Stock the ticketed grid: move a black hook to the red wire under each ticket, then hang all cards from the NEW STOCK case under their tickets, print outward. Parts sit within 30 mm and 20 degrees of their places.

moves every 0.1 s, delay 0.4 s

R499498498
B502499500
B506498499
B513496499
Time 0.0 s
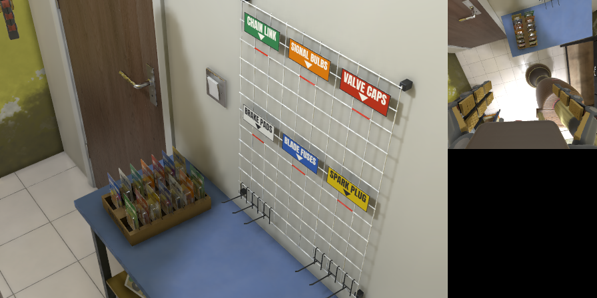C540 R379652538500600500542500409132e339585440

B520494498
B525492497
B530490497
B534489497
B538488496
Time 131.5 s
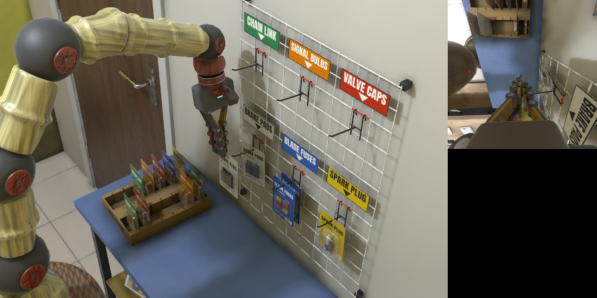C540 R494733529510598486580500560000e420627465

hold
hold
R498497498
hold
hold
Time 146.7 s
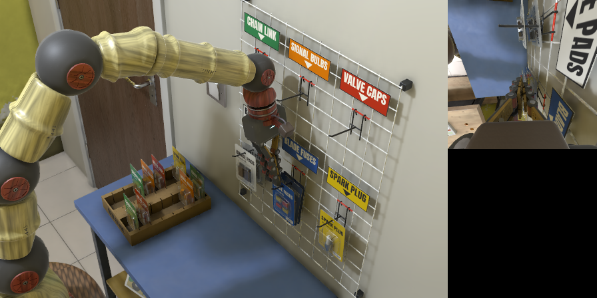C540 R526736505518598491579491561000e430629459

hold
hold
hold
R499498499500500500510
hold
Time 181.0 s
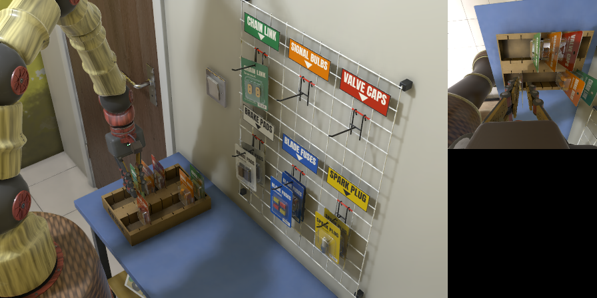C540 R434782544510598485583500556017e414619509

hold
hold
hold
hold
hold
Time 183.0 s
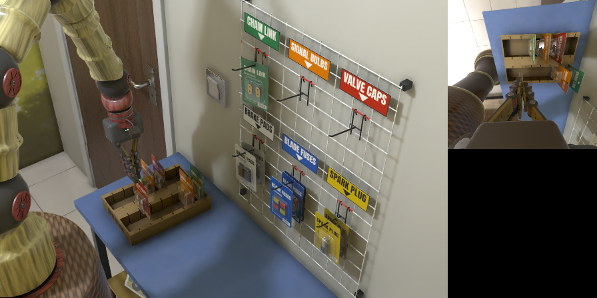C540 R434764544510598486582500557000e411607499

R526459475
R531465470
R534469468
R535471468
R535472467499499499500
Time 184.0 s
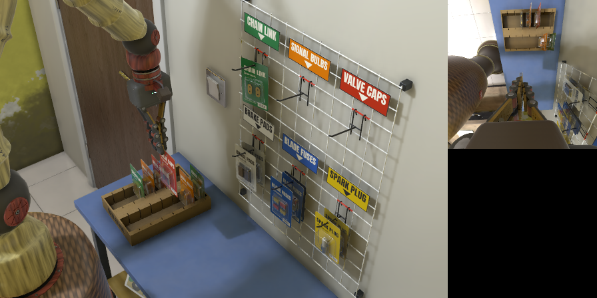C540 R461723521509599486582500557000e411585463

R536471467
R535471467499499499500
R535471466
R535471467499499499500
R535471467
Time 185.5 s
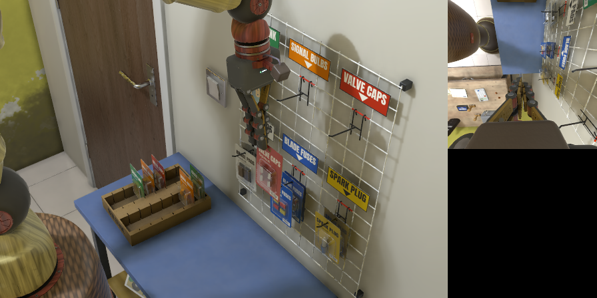C540 R518678469509599486580501560000e417579443

R529494510
R521496511
R512497508
R504498503
hold
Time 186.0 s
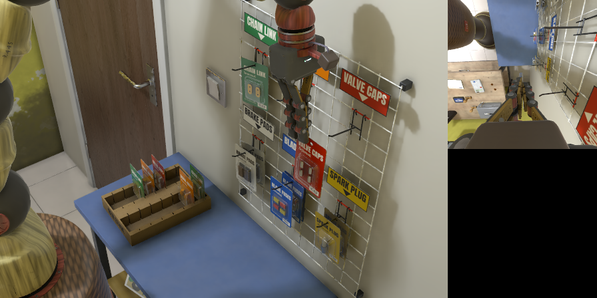C540 R534671465509598486580501560000e427581445

R498499498501500500500
hold
hold
hold
hold
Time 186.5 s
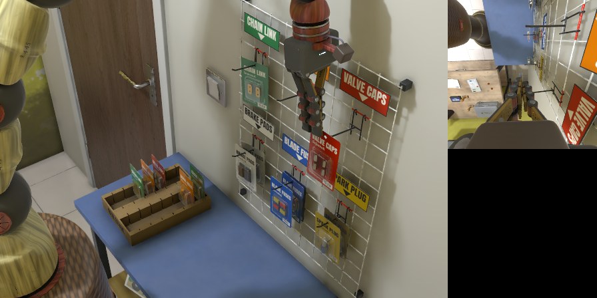C540 R539670469510598486580500561000e433583447

R498498499
R497497499
hold
hold
hold
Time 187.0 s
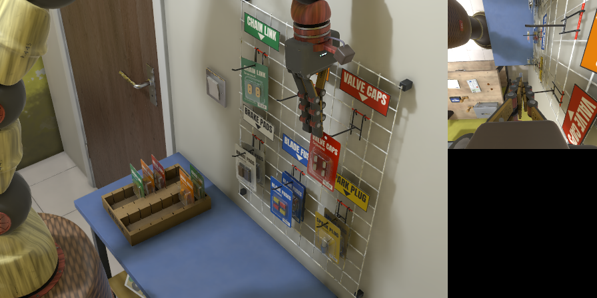C540 R540670469510599486580501560000e433583447

R500499499
R501500500
R501501502
R502500503500500499500
R503499502
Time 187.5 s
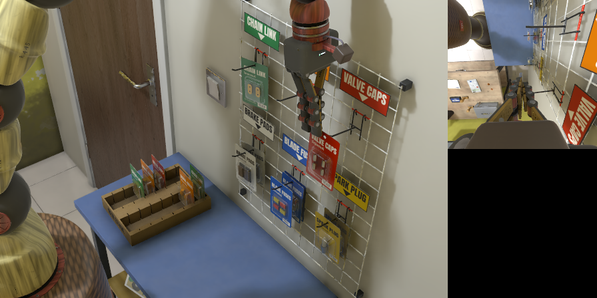C540 R539670469510599486580501561000e433583447

R503499502
R503500502
R503501501
R503501501
R503501501
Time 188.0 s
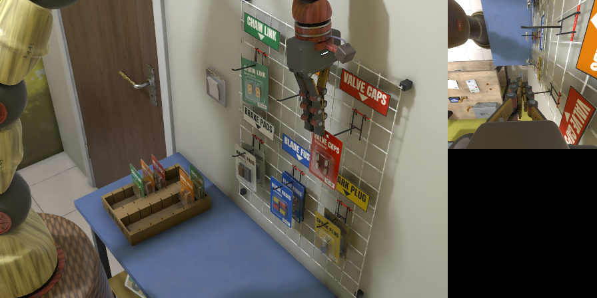C540 R541671470511598486580500560000e434584448

R503501502
R503501502
R503500502
R503499502
R503499502
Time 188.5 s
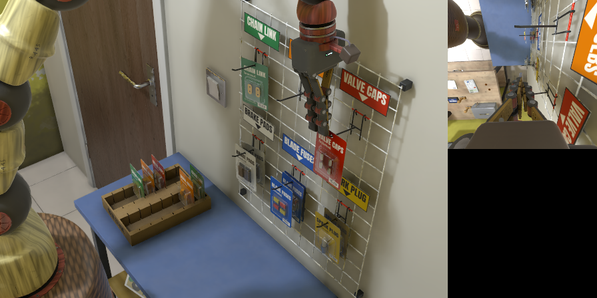C540 R543672472511598486580500560000e437585449

R503499502501500499500
R503500502502500498500
R503500502503500497500
R503499502503500496500
R503499502503500496500
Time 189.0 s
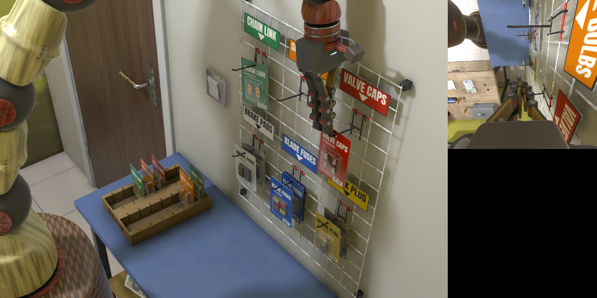C540 R546673474511598486580500560000e439586450

R504500503503500496500
R504500503503500495500
R504500502504500495500
R503499502504500496500
R503499502503500496500
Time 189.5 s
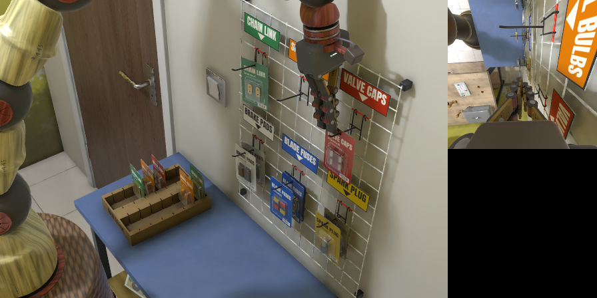C540 R548674476517598491579491560000e437586449

hold
hold
hold
hold
hold
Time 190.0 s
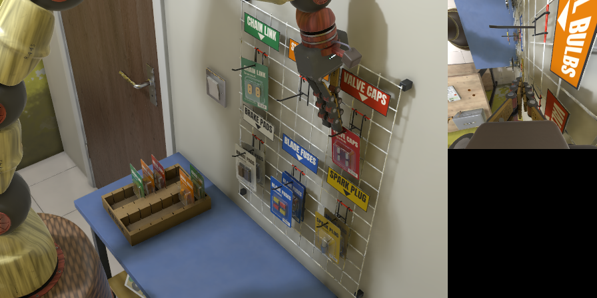C540 R551674478525597496578482560000e435585448

hold
R499499498
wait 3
R499499499501500500510
hold
R498496498
R498490498
R498484498500500500505
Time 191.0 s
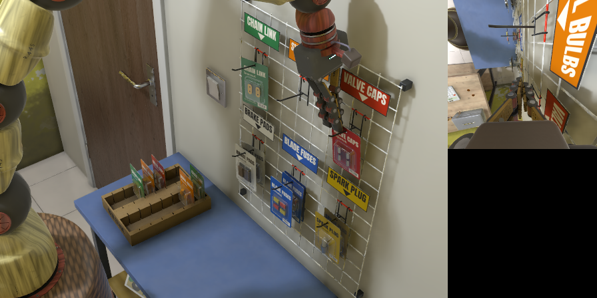C540 R550674477525597496578482560000e435585448

R497482497500500500503
R490486492
R482492486
R471497478
R463499472
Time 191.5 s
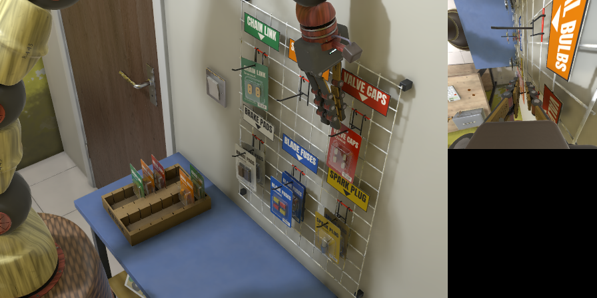C540 R550669477524597497578482559016e433584447

R459502475
R460507485
R464515501499500501500
R468523517
R470528527499500502500
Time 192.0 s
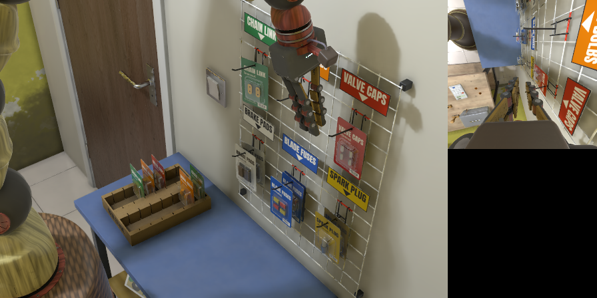C540 R534668466525597497578481559010e417578441

R469529531499500502500
R468529531499501502500
R468529530
R468530530500500502500
R469529530500500502500
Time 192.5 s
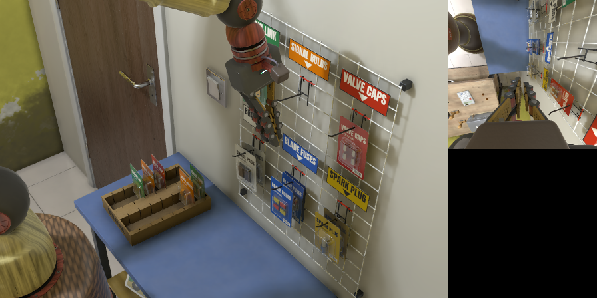C540 R518679473524597496578483560005e409578440

R469530531500500502500
R470530531500501502500
R469530531500501502500
R469529531500500502500
R469529530500500502500
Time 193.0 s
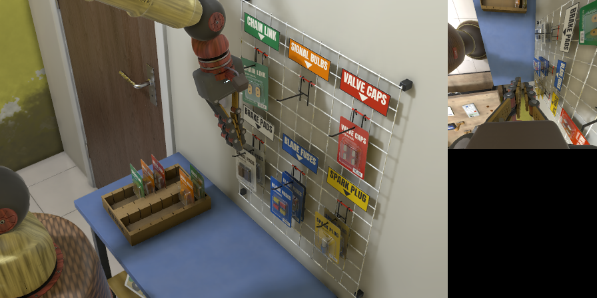C540 R501696491522597493579486559005e408579444

R470529531500501502500
R469530531500501502500
R470530531500500502500
R470530531500500502500
R469529531500500502500
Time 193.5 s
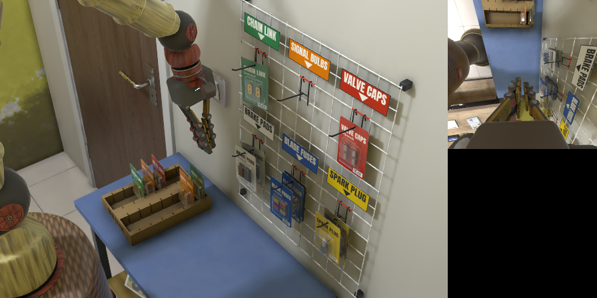C540 R483715511519598491581490558005e413583456

R469529531500501503500
R470530531
R470530531500500502500
R469529531500500502500
R469529531500501502500
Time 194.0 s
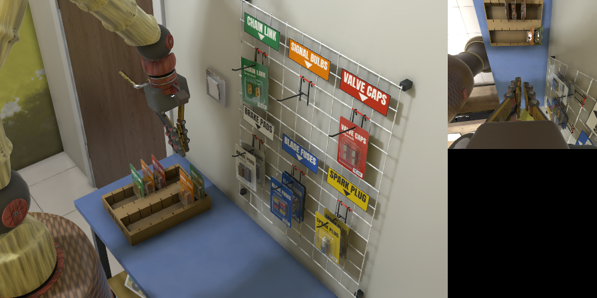C540 R468730527516598489581493558005e415589469

R470529531
R470529532500500502500
R470530532
R470530532501500502500
R470529532501501502500
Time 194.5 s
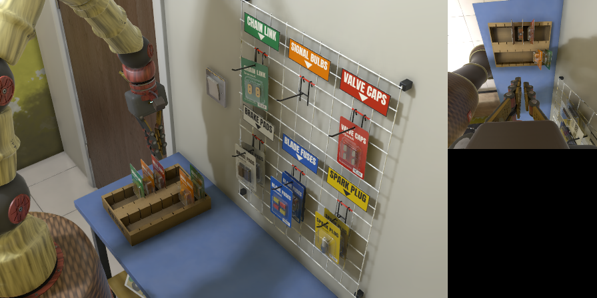C540 R450749546513598486582497557005e415601491

R472527530
R475525526501500501500
R480518520501500501500
R487511513
R494505507501500501500
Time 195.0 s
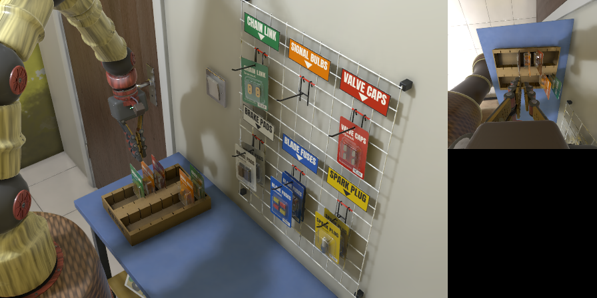C540 R434766564511598485583499556005e410615509

R498501502
hold
hold
hold
R500498499
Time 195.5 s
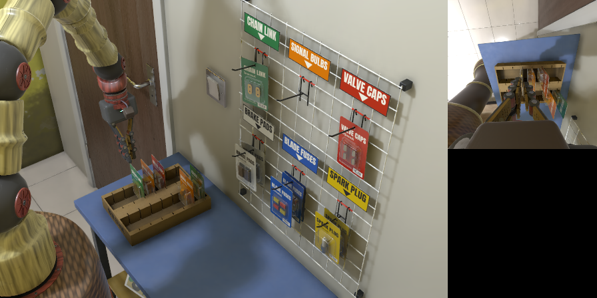C540 R427773570510598485583500556005e407622516

R501497500
hold
hold
hold
R499503497500500500512
R498509497
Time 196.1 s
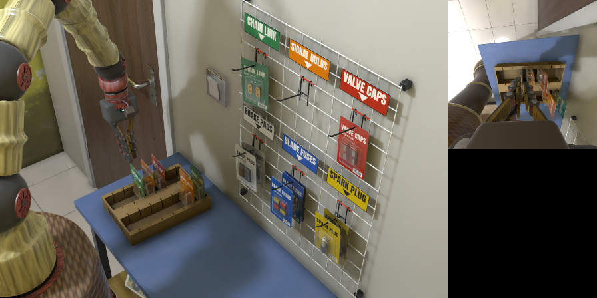C540 R428772571510598485583500556005e408622516

R498513497
R499514498
R500514498
R500511499
R500506499
hold
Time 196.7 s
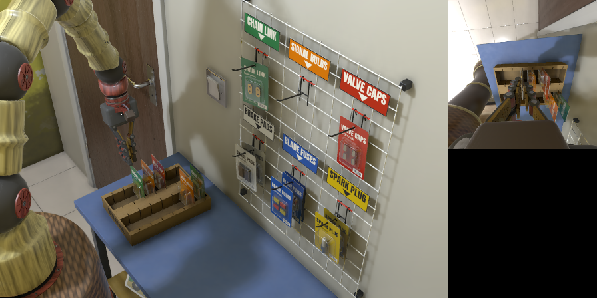C540 R427777570510598485583500556009e408626518

hold
hold
R499498498501500500483
hold
hold
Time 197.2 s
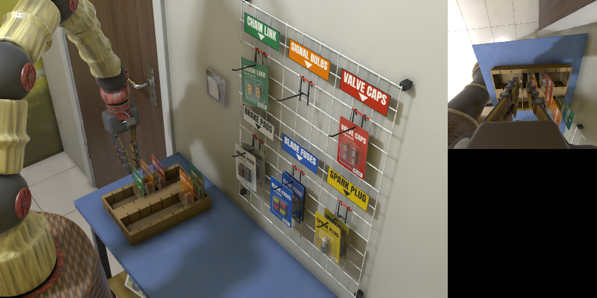C540 R428782570510598485583500556017e408628519

hold
hold
hold
hold
hold
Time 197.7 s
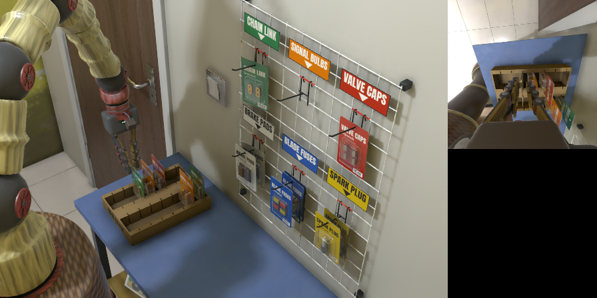C540 R427782570510598486583500556017e408628519

hold
hold
R500497499
R500492499
R499486499
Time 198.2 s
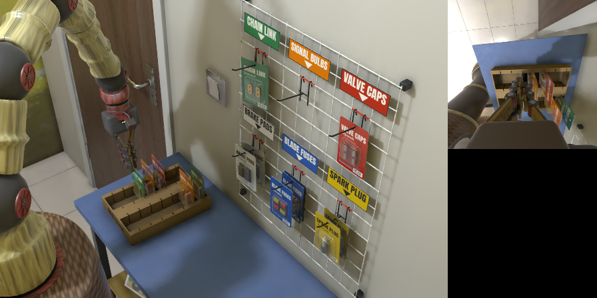C540 R427782570510598486583500556001e408628519

R499477498
R499469498
R500463499
R500460498499500500500
R501454498
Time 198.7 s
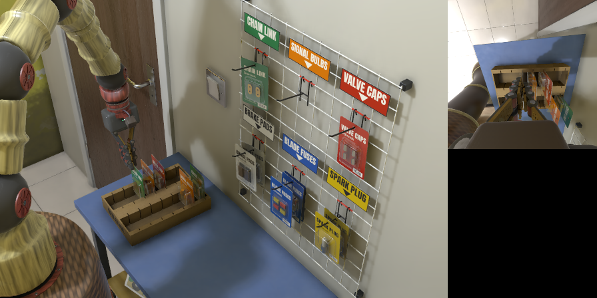C540 R427778570510598486583500556000e408624517

R502449496
R506447491
R512448487
R518453481
R523456477
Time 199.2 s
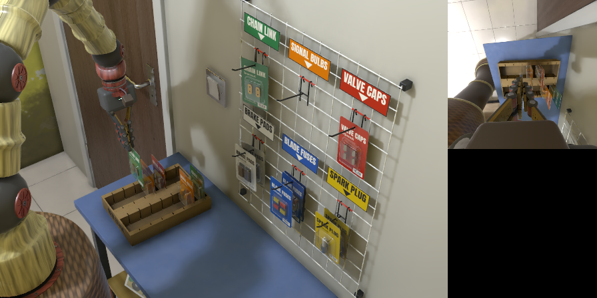C540 R428757570510598486583500556000e406610506

R526459474499499500500
R527461473
R528461473500499499500
R528461473500499499500
R527461473
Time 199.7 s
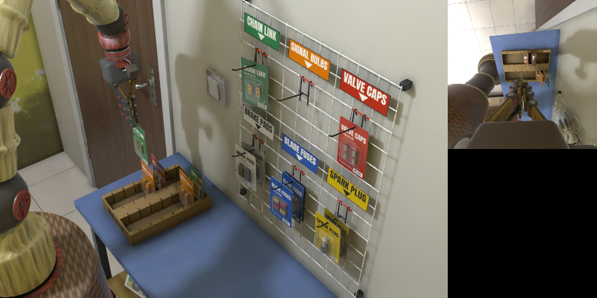C540 R437732561510599486583500556000e408596489

R527461473499499500500
R528461473
R528461473499499499500
R528461473499499499500
R528461473
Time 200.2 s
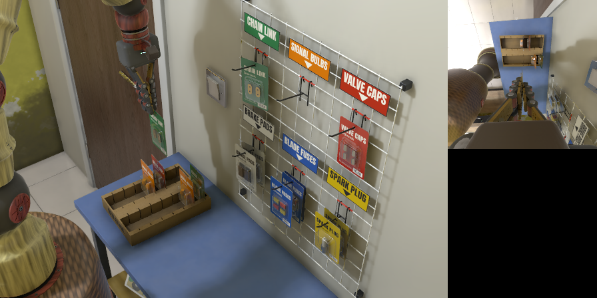C540 R452711547510599487582500558000e409586472

R528461473
R528461473499499499500
R528462475
R528465478
R529472486
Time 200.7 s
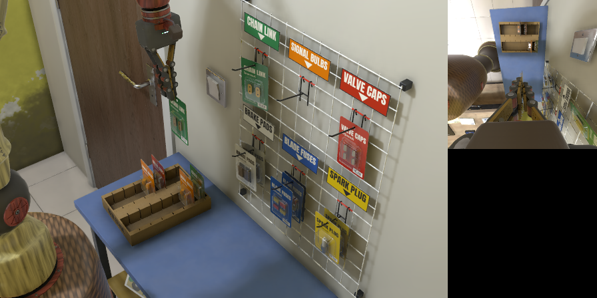C540 R467691533510599487581500559000e408581459

R530478496500499500500
R530486506
R528492512
R521496511
R512497507500500499500
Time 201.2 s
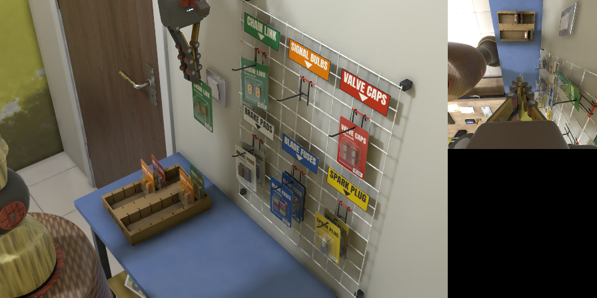C540 R481674523510599487580500560000e409579454

R504497501
hold
hold
hold
hold
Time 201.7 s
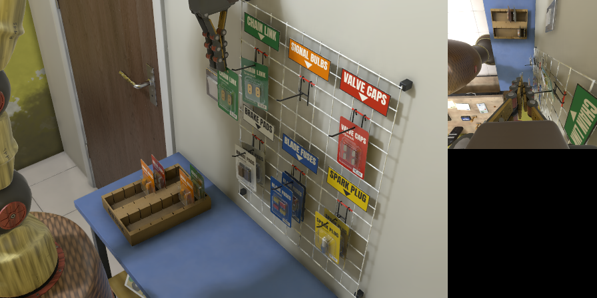C540 R494671529510599486580501560000e417582461

hold
R500499499
hold
hold
R499498498
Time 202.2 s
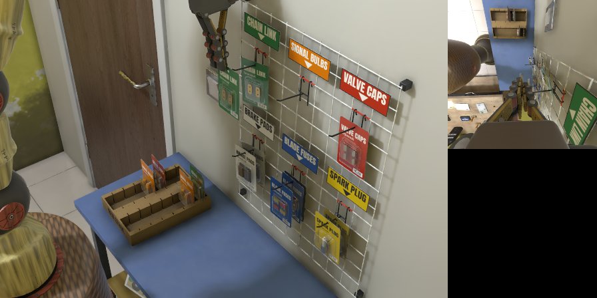C540 R495671528510599486580500560000e417582461

R500498500
R501498503500501499500
R503498503
R503498502
R503499501
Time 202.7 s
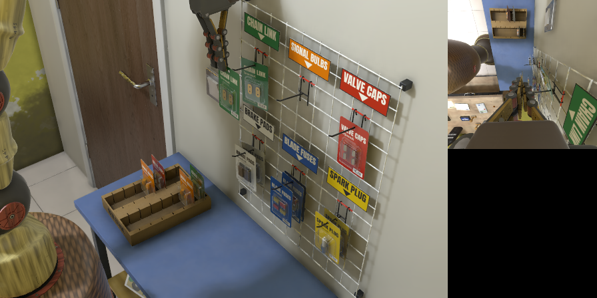C540 R495671528510599486580500560000e417582461

R503501500
R503502500
R503501501
R503500502
R503500501
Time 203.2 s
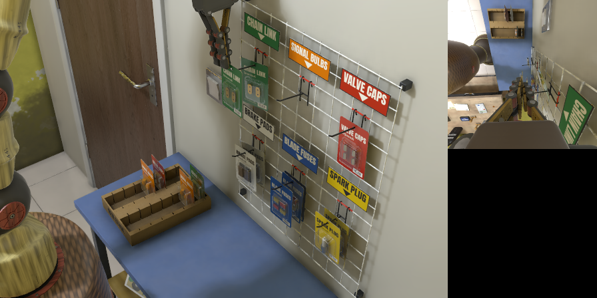C540 R497671531511598486580500560000e419583464

R503500501
R503500501
R503500501
R503499501
R503499501501500499500
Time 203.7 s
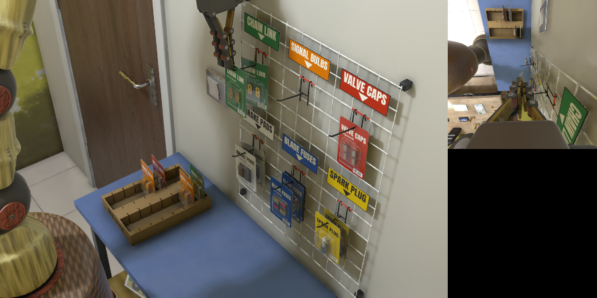C540 R499672532511598486580500560000e421584465

R504499501502500497500
R504499501503500496500
R503498502503500496500
R503498502503500496500
R504499502503499496500
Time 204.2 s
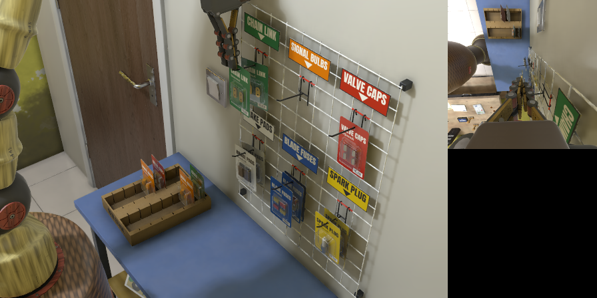C540 R501673534512598487580498560000e422584466

R504500502504499496500
R503499501503500496500
R502498499502500497500
hold
R497499497
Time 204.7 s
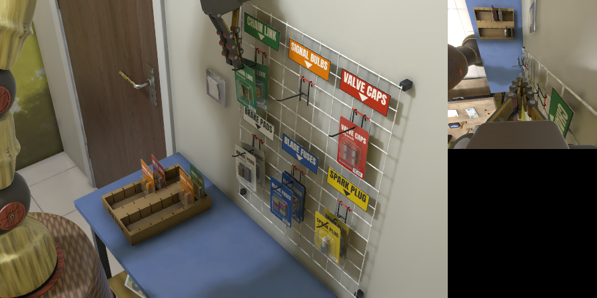C540 R503673536518598491580490560000e420584465

R496498496
R496498496
hold
hold
hold
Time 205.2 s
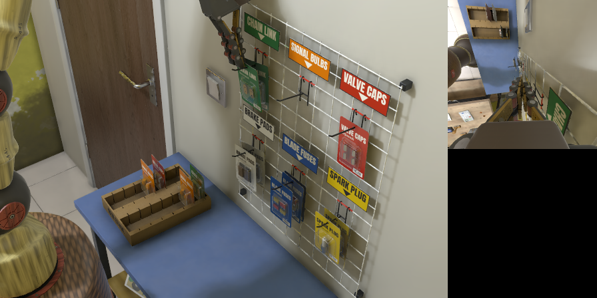C540 R504674536522597495579485559000e419583464

hold
hold
R499497497
R498497497
hold
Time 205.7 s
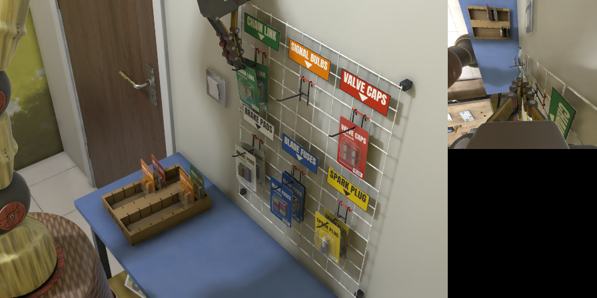C540 R503674536522597495579485559000e418583463

R499498498
hold
hold
R499498498500501500510
hold
